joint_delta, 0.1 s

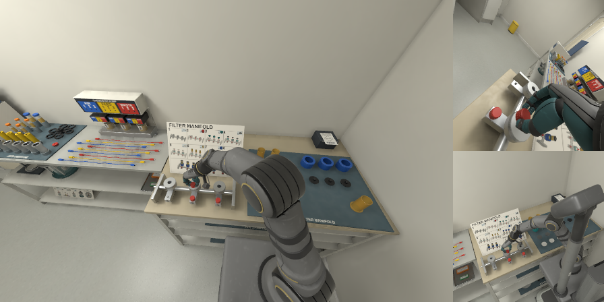R joints -46 27 -7 106 59 33 -92, 365 362 940, 0 0 -100, 10 100 0, 18, tips 12 24 104, 18 55 105, 4 54 105. Torso joints 578. Base. Camera 19 168 1550, 68 8 -73, 11 -99 0

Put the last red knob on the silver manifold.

R452589518354440553547485t500505499i500497499m499497499 B500500500
